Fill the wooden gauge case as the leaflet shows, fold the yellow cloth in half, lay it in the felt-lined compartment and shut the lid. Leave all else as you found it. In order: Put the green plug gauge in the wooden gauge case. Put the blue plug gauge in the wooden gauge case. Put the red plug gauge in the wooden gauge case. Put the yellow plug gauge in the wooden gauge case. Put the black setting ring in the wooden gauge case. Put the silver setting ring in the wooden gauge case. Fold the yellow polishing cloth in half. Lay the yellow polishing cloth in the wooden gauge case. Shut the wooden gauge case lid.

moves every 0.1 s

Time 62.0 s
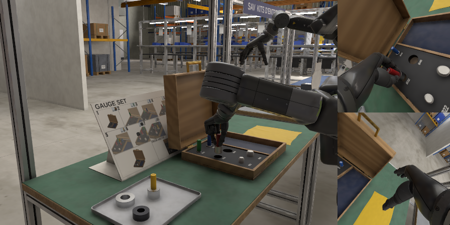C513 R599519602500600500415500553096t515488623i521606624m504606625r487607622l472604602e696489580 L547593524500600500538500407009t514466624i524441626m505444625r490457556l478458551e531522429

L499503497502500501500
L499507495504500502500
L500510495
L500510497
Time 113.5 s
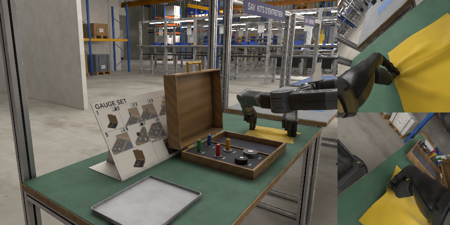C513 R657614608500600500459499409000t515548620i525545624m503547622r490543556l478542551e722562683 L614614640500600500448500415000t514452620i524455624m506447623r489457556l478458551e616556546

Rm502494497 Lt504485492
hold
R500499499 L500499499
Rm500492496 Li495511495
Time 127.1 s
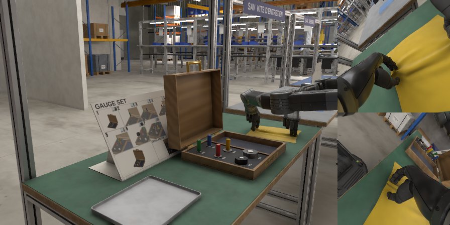C513 R662613615499600499453499412022t515528623i523565624m506566623r490540565l479539558e733560684 L618613640501600501451501413026t515472624i524433625m506429625r490460566l479461560e616557545

Rt502523492i499490497m499490497r500500497 Lt503474491i498512496m500517495
Rt501510497i500493499m500493499r500500497l501500497 Li499511497r500500497l501499497
Rt500506499r500500497 Lt500491497m500506498r500500497l501500497
Rt500503500i500495500m500497500r500500497l501501498 Lt499499501i500503500m500502501r500500497l501500498
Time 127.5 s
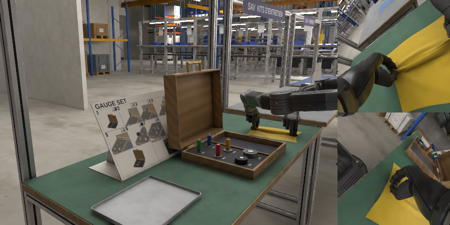C513 R662614615499600498453498412000t517544619i523559623m506558622r490540561l479539555e733560684 L617614640501600501451501413000t517455619i523440623m506442622r490460562l479461556e616557544

Rt499500501i500496500m500498500r500500497l500500498 Lt499503501i500502500m500500501r500500497l500500498
Rt499497502i500497500m500499501l500500498 Lt499505502i500501500m500500501r500500497l500500498
Rt499496502i500498500r500501497l500500498 Lt499505502i500500501m500500501l500500498
Lt499504502r500499498l500499499
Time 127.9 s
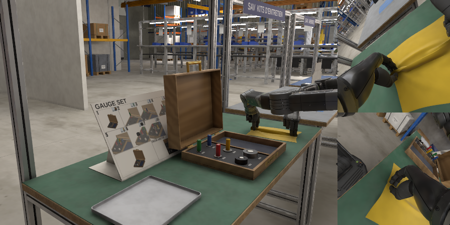C513 R662613615499600498453498412002t516540622i523557624m506557623r491540558l479540553e733560684 L617614640501600501451501413003t516460621i523441624m506442623r490460559l479461553e616557545

Rt499497502i500499501m500500501r499502499l500501499 Lt499504502i501499501m500499501
Ri500500501m500501501r499502501l500501500 Lr499498500
Rt500498501r499501502l500500501 Lr499499501l500500501
Ri500499500m500499500r500500503l500500502 Lr500500502l500500502
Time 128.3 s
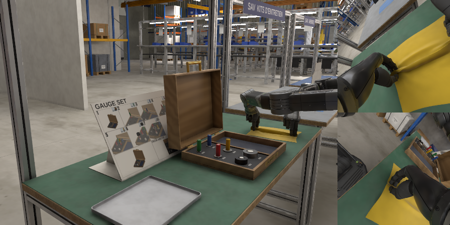C513 R662613615499600498453497412004t516538623i523557625m506558624r490542558l479541553e733560684 L617613640501600501451501413006t515463623i523442624m506442624r490459559l478460553e616557545

Rr500499503l500499503 Lr500500503l500500503
Rt500506498i500495499m500495499 L501499499t501493498i499503499m500503499
Rt501516494i499491497m500492497r500499500l501500500 Lt502484494i499508498m499508497r500499500l501500500
Rt502523490i498487495m499489495r500501498l501501498 Lt503478490i498511496m499511495r500499498l501499498
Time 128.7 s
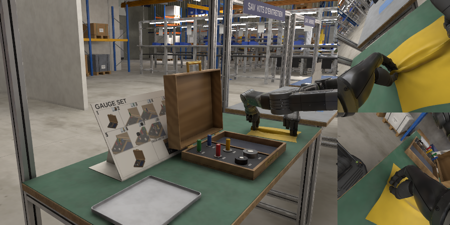C513 R662613615498600498453497412000t516540622i524556625m506555624r490541560l479540555e733560684 L618613640501600501451501413000t516458622i523444624m506445623r490458561l479460555e616557545

Rr500501497 Lt502481491i498510496
R501500499t502522490i497487495m499489494l500501498 Lt502481491i498510496m500509496r500499497l500499498
Rr500501497l500501498 L500498499i498511496l500500498
R501499500 Lt502480491m499510496r500499497l500500498
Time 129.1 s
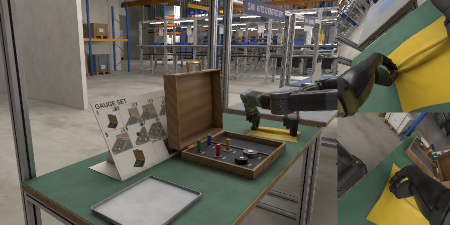C513 R662613615499600498453498412000t516541622i523555625m505554624r490542557l478541552e733560684 L618613640501600500451501413000t516458622i523443624m507446623r490457558l478459552e616557545

R501499500m500489495 L500498499
Rt502522490i498487495 L500498499i499512496
hold
Ri498486495 Lt502479490m500510495
Ri498486494m499488494 Li497512495m500511495l500499499
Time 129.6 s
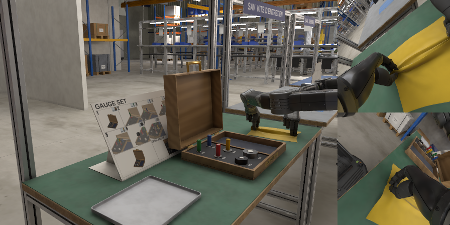C513 R662613615499600498453498412000t516541623i523555625m506554624r490543556l478542551e733560684 L618613640501600501451501413000t516458622i524444625m506446624r490457556l478459551e616557545

Lt502478490
Rt502523489
Li498513495
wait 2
Lt502477490
R501497499 L501497499m498511494
